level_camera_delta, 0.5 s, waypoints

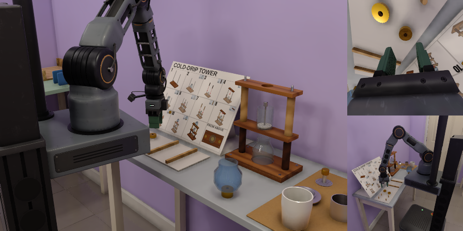R -79 515 1383, 0 100 0, 19 0 98, 44. Base. Camera 588, -1 33 94, 100 2 0

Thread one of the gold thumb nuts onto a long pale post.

R485514507500497500500 B500500500
